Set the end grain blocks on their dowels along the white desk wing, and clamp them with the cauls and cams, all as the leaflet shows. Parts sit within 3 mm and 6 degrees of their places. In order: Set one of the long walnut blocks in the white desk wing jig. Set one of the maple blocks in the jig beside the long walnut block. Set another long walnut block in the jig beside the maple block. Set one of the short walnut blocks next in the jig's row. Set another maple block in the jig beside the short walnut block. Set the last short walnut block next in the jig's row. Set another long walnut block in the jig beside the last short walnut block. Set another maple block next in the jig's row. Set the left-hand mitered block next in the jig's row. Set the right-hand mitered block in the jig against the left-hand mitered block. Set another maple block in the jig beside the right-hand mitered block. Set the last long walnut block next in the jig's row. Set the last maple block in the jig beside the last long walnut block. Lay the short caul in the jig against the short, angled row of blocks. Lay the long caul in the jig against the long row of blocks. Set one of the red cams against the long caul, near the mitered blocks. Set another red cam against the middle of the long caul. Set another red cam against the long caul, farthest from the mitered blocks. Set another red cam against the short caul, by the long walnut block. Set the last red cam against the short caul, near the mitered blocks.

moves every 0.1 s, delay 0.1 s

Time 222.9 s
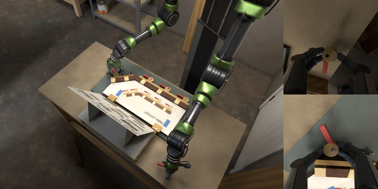C558 R455764457501600499595500531033t500474645i512524646m488525646e541686510 L533756302500600499473499404031t500523644i512475646m488475646e585678389

R505494506494500520500t500496500i500504500m500504500 L537492580501514500500
R506491511491500527500t500493500i500509500m500508500 L534496589500515500500
R507491518491500527500i500507500 L525498595500516500500
R506492522492499522500m500505500 L516499597500516500500
R501495525494499514500t500498500i500502500 L503500598501516500500t500476490
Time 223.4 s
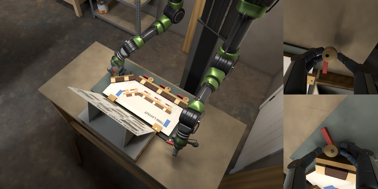C558 R455762460477597493592524530047t500467645i512532646m488532646e552686517 L545752330499600499457499410031t500523644i512475646m488475646e603686416

R494497526497499508500 L492500597501516500500
R485499525 L479500595501516500500
R478499522 L470500592501516500500
R472499514 L460501588501516500500
R468499506t500499500 L452501585501516500500
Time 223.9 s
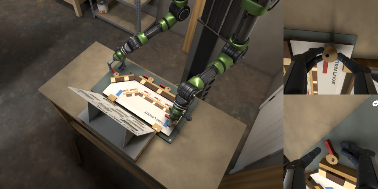C558 R452761469465593488588537529051t500466645i512533646m488534646e558685519 L542752366500600499439499421031t500523644i512475646m488475646e622684432

R467499496 L445501581501516500500
R468499488 L439500577501516501500
R473499480 L434500574501516501500
R478499476 L429500571501516501500
R486499478 L426500568501516500500
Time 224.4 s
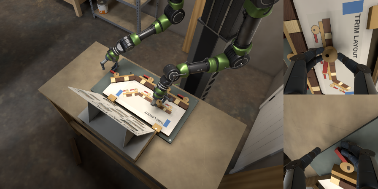C558 R440761468465593488588537529052t500465645i512533646m488534646e549686514 L522752396500600499424499435031t500523644i512475646m488475646e620685423

R492499483 L424500565501516500500
R497499489 L423499561501516500500
R499499495 L424499557501516501500
R500495498 L429498550501516501500
R501488499 L438498543501516501500
